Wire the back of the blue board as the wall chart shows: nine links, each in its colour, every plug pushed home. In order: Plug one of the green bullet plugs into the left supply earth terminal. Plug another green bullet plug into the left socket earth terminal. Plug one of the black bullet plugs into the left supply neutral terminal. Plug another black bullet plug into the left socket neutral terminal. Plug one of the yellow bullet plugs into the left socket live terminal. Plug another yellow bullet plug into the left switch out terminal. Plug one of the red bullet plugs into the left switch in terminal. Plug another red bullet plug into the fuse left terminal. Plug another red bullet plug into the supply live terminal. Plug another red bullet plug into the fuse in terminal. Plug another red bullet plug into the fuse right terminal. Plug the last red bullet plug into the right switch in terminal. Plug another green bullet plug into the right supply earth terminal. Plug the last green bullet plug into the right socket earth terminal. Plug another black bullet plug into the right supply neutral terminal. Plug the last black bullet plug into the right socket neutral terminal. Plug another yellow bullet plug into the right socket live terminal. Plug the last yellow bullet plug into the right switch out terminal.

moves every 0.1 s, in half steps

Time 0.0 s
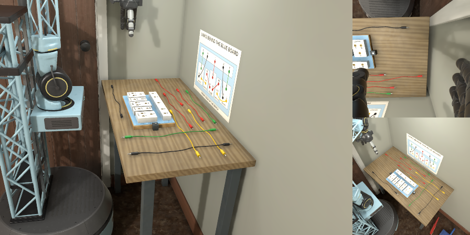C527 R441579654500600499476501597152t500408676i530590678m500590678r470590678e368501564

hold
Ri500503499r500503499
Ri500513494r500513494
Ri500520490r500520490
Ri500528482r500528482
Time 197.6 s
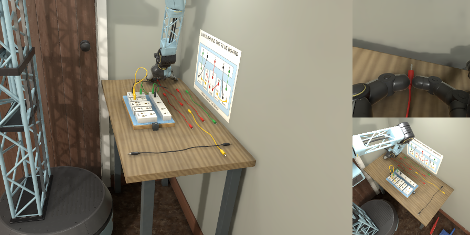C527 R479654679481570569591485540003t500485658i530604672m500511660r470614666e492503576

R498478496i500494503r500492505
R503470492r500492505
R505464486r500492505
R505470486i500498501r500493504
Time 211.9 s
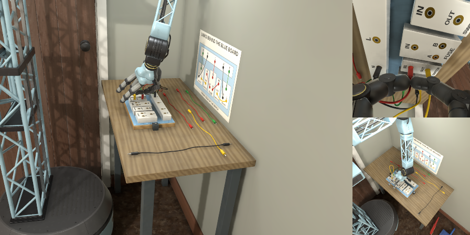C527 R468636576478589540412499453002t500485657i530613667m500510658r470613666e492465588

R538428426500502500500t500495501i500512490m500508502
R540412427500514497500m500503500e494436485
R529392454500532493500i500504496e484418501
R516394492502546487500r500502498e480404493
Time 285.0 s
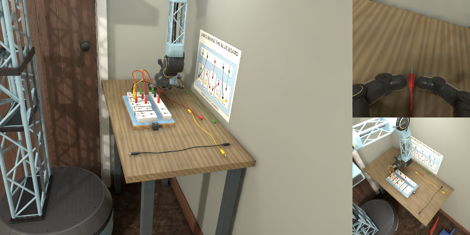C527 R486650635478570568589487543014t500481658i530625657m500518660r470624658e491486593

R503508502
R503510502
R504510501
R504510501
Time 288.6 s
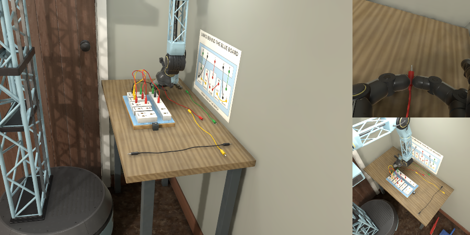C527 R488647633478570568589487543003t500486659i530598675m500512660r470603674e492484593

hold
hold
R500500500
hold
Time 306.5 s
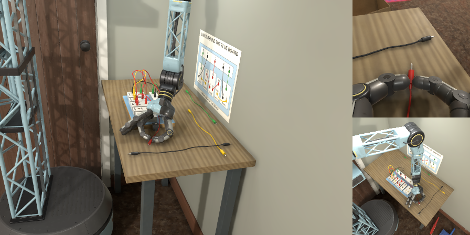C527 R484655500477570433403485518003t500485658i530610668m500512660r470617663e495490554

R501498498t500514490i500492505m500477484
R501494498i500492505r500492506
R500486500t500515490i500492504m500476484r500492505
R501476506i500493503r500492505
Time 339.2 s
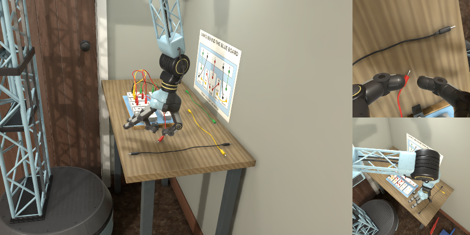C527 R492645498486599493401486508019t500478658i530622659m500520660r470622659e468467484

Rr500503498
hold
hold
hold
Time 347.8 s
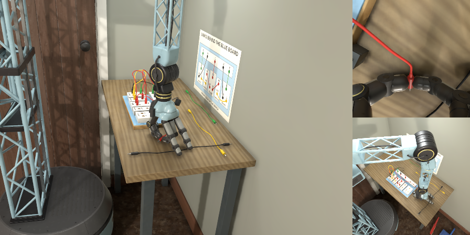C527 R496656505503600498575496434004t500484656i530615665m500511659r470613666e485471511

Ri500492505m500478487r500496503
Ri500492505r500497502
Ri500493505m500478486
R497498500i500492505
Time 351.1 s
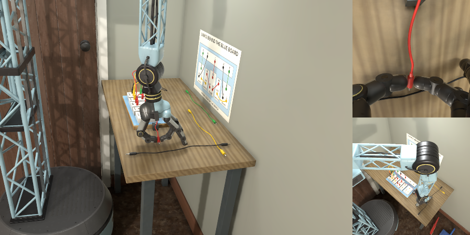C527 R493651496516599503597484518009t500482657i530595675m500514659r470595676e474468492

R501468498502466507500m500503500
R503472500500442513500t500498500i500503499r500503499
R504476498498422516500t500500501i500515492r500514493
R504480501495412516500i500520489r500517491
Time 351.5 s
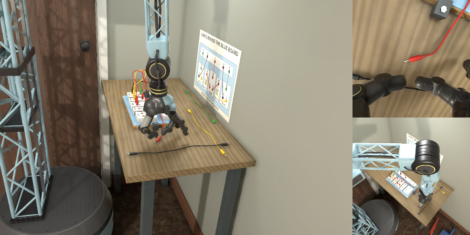C527 R493645496504600507579492561013t500480657i530604671m500516660r470603672e472462490

R503486500494410518500i500519488r500516490
R503492500497410518500i500514490m500501500r500515489
R503496500500410517500i500509493r500512490
R502498501502412521500i500506495r500509493
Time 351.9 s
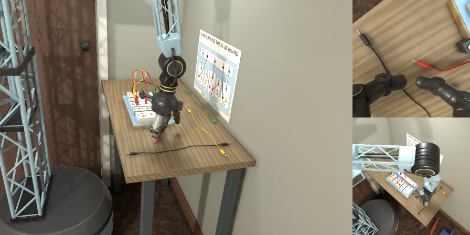C527 R493644496488599503523500597014t500480658i530623659m500517660r470621660e470463487

R503500502504412525500i500503497r500505496
R505500504501414528500i500501499
R505502504500416530500i500503497r500501499
R505502506494414531500
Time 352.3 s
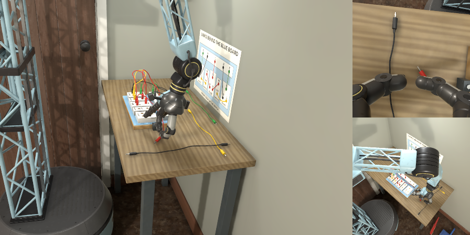C527 R494644496470595490459497591014t500480658i530622660m500517660r470624657e472470488

R502504507490414530500
R501506508484414528500
R498508509479416524500e563514620
R497510510476418519500e560516633
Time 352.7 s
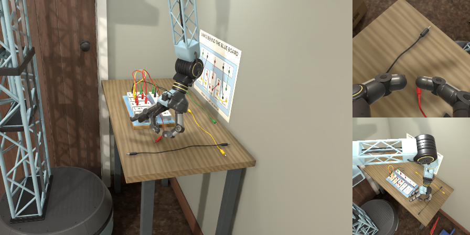C527 R494645496469586459413492549014t500480658i530622659m500517660r470625657e483474508

R497510508475420516500e554520638
R495514506475422514500e546528645
R495520506474426508500e535542639
R494524505478442506500
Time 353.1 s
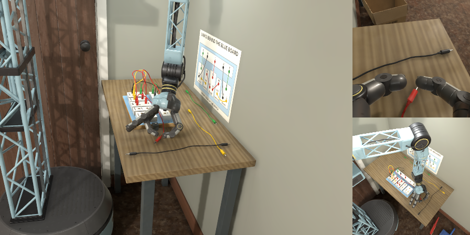C527 R493649497493574433401487496014t500480658i530622659m500517660r470625657e493480536

R495520504483462502500
R496512502490480500500
hold
hold
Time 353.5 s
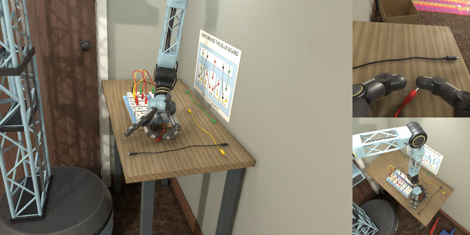C527 R493650497501570429402486484014t500480658i530622659m500517660r470625657e494485547

hold
hold
R500488500502516497500
R500474503505536494500e495464456
R503460502506558489500e490452430
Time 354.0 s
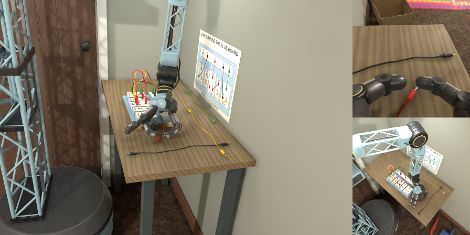C527 R493648497494571430401488496014t500480658i530622659m500517660r470625657e494482543

R503452502506574485500
R503456502506584485500
R503460502505590484500e471470398
R503470502503592482500e467484398
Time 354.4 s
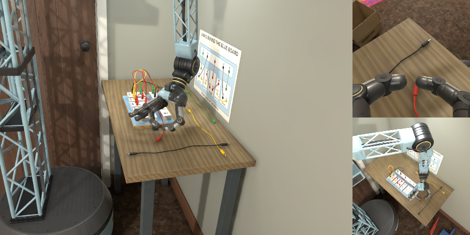C527 R493639498465576445415499553014t500480658i530622659m500517660r470625657e490473525

R502478501502592484500e465494406
R500484500502592481500e463496410
R499486502500592480500e459490412
R498488499498592479500e457482418
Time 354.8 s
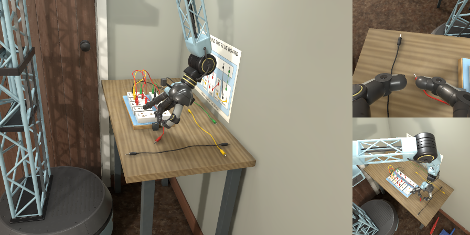C527 R493635499449582475467509594014t500480658i530622659m500517660r470625657e482471506

R497494500497592478500e454480421
R497496500492590477500
R496498502491590476500
R493498502490590477500
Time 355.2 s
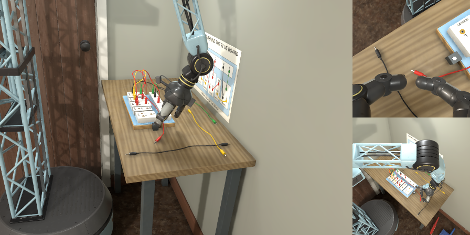C527 R493634501457590502535514593014t500480658i530622659m500517660r470625657e474466493

R494498501490592477500
R493502502488590479500
R495504504487590480500
R494506505487590480500
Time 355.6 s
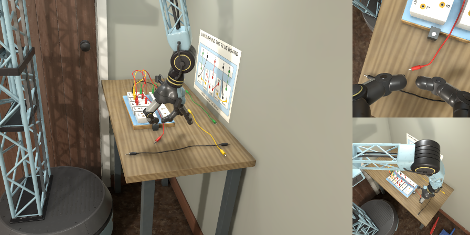C527 R492635501478596515586512549014t500480658i530622659m500517660r470625657e470458488

R494506505484590481500
R492514507482590484500
R496520509481588486500
R496538509478582489500
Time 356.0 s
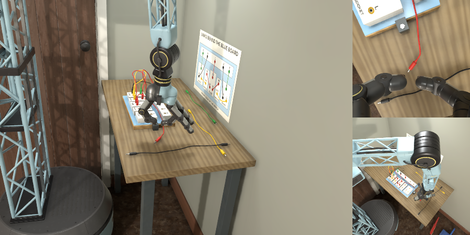C527 R491638503499599510598503482014t500480658i530622659m500517660r470625657e473454494

R497554508478576493500
R498558506484550498500
R499550504493522500500
R499530502
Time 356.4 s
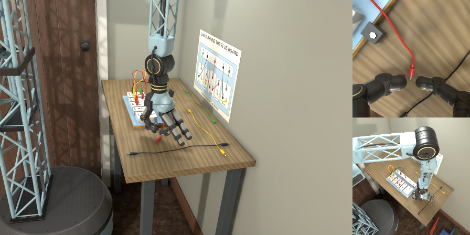C527 R491649504503600499584497446014t500480658i530622659m500517660r470625657e482463507

R497512500498500499500
hold
hold
hold
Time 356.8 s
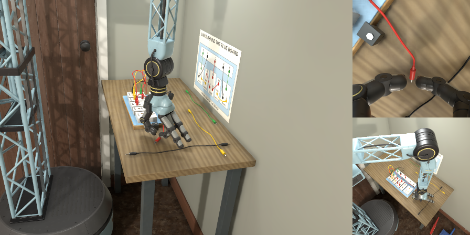C527 R491650504503600498584496446014t500480658i530622659m500517660r470625657e483465507

R501502498500502500500
R503506500500504500500
R503510500500504500500
R503510500500506500500
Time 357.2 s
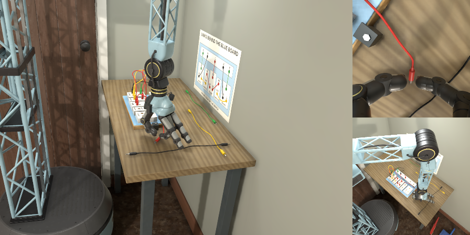C527 R491652504503600498583496444014t500480658i530622659m500517660r470625657e483466508

R502510501
R502508501500502500500
R500508500
R500510500
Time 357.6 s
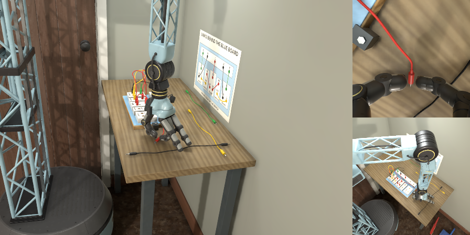C527 R492654504503600498582496442014t500480658i530622659m500517660r470625657e483468508

R500510500
R500510500
R500510500
R500510500
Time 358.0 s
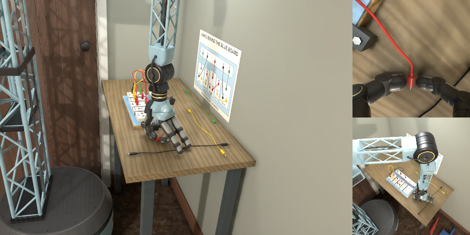C527 R492656504503600498582496442014t500480658i530622659m500517660r470625657e483471508

hold
R500500500
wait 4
Rt500499501
Rt500500501i500503497
Rt500504501m500496501
hold
Rt500505500i500503497m500495500
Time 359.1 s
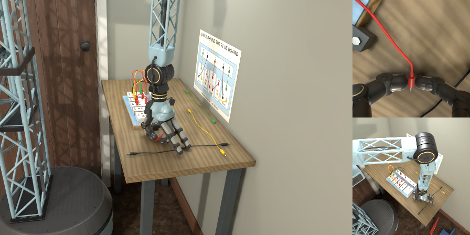C527 R492656504503600498582496442009t500483658i530621660m500515661r470625657e483471508

Rt500504500m500498500
Rt500503498i500502498m500492496r500498502
Rt500508495i500499501m500484490r500493506
Rt500513491i500496504m500476484
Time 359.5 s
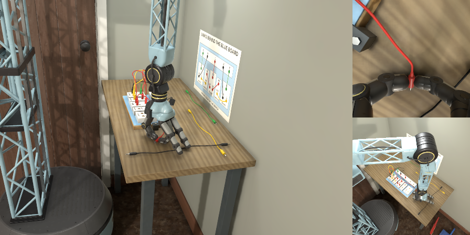C527 R492656504503600498582496442005t500485658i530620661m500513660r470623658e483471508

Ri500493505r500492506
Rt500514492i500492506m500477486r500492506
Ri500492506r500492506
Ri500492505r500492505
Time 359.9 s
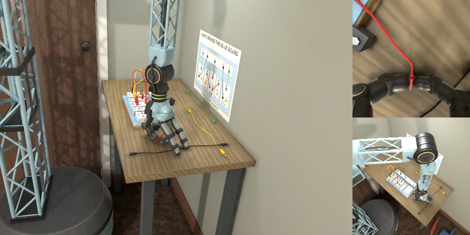C527 R492656504503600498582496442004t500485657i530614666m500512659r470613666e483471508

Ri500492505m500477485r500492505
R497496500i500495504r500492505
R497492500i500492505r500492505
R497484498i500492505r500492505
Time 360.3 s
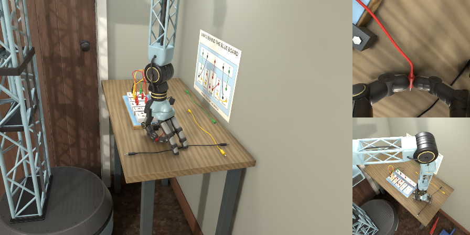C527 R492655503504600498582496442003t500485657i530608670m500512660r470606671e483470508

R496476495i500496502r500492505
R494478491i500497501r500493503
R491486488
R492494491i500496502
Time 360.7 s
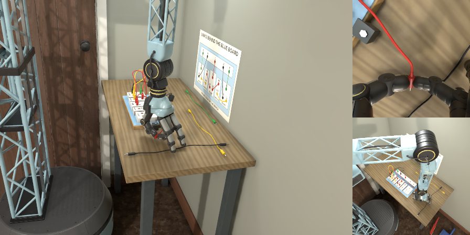C527 R491651502503600498582496443003t500485657i530602673m500512660r470598675e482466506

Ri500495502r500498501
hold
Ri500496502
R500498500
R505494496500488497500
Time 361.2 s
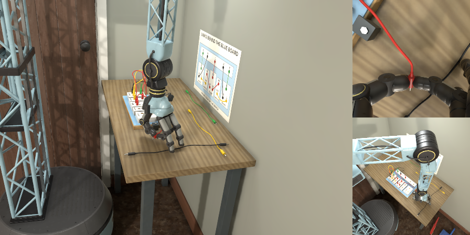C527 R490651501503600498582496443003t500485657i530596676m500512660r470595676e482465505

R512490494498470493500
R518488489497444490500
R524490488497420488500
R528502486497414488500
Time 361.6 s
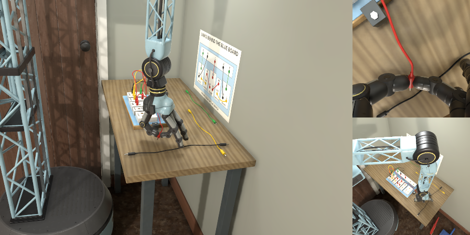C527 R493649500509600499595491470003t500485657i530596676m500512660r470595676e479464501

R526518485497418490500
R520526490499442494500
R509526494501470496500
R504516498500490497500
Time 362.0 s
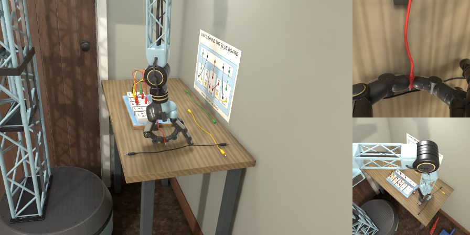C527 R498653497515599504596484523003t500485657i530595676m500512660r470595676e475469494

R500506500
hold
hold
Rt500512493i500499500m500480488
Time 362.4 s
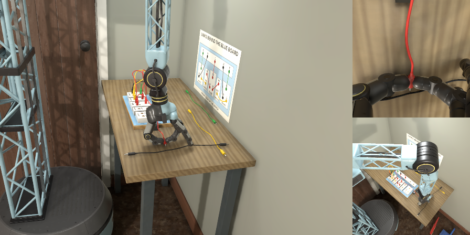C527 R498654497516599504596484523003t500485657i530595676m500512660r470595676e476470494

R500500500500498500500t500505497m500491495
Rt500499500i500501500m500499500
R500498500i500501500m500500499
R500488500t500499500m500500499
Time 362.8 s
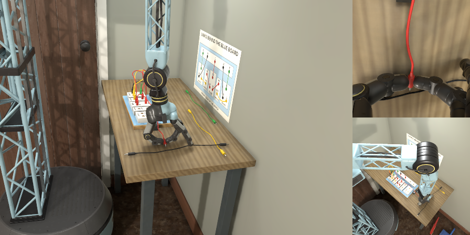C527 R498654497515599504596484524007t500484658i530596676m500513660r470595676e476470494

R500476500500498500500m500500499
R500470500500484503500t500498500m500501500
R500470500500466507500t500497499m500503499
R503474500498442513500t500496499
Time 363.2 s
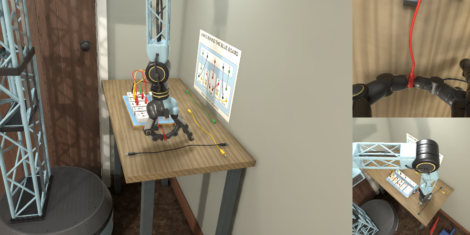C527 R498648497513599505592486536010t500482657i530596676m500515660r470595676e474465493

R504476501497422518500t500498500i500505497m500502500r500505497
R503482500494412518500i500516491r500517491
R503486500493410520500i500517490r500520489
R504492501491412518500i500516490r500519488
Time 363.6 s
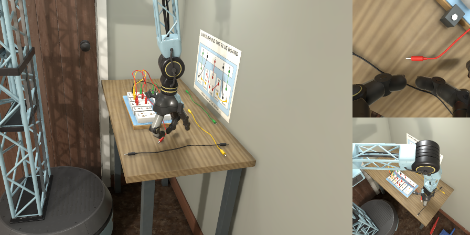C527 R498645497496600504554498584014t500480657i530608670m500517660r470609669e472463490

R504494501495412516500i500514489r500512491
R503498502498410516500i500512491
R502498501500410520500r500505496
R502500504500412523500i500504496r500505496
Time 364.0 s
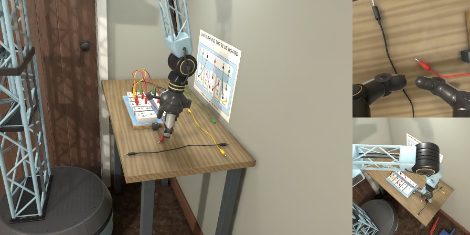C527 R499644497484599495488503599014t500480657i530623658m500517660r470618663e472466490

R505502504500414527500i500501499r500505496
R504502505496416529500i500501499r500505495
R502504507490416530500
R501506508481414528500r500504496e555520594
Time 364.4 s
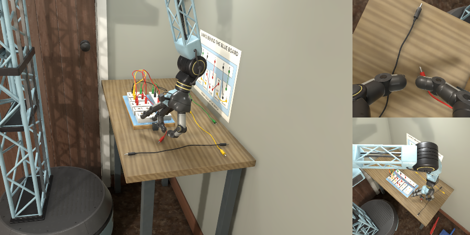C527 R499644497473594482437497577014t500480657i530624657m500517660r470621660e478471498

R500508507476416525500
R497510508473420520500r500505496
R497510508472424514500r500505496
R497514508470426510500e544530638
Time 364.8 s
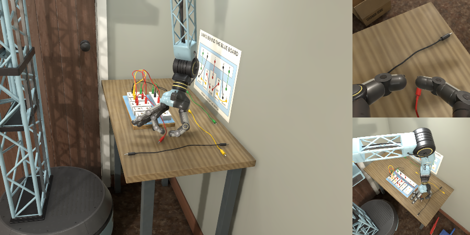C527 R499646498481583448402491520014t500480657i530625657m500517660r470624658e489475523

R495520506470428507500r500501499e533544632
R495522504474442505500r500501499e521548611
R496520502480460503500e511544578
R496514502490478500500
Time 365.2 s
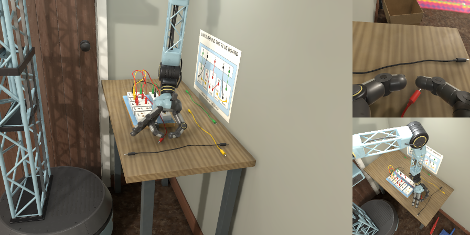C527 R499649498503573431403486482014t500480657i530625657m500517660r470623658e494484544

R497506500496492499500
hold
hold
R500492500503516500500
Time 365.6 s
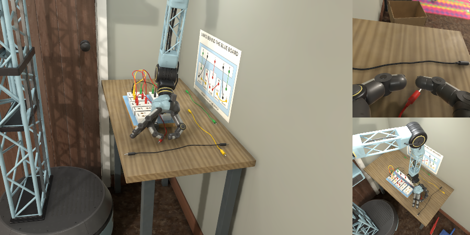C527 R499650498507570429404485476014t500480657i530625657m500517660r470623658e494485547

R500482500508534499500
R503480500513552500500e490468427
R504482498516564499500e482474404
R504484498517572498500e475482386
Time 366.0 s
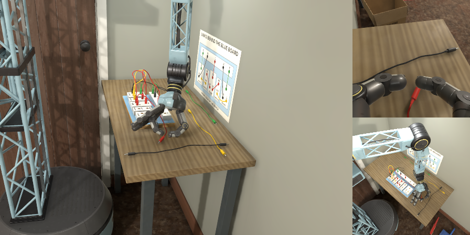C527 R499647498484575436401487509014t500480657i530625657m500517660r470623658e492480534

R503486500519582494500e462492374
R503488500520588493500e455506371
R500492497520590490500e448508376
R500494497516592485500e444502385
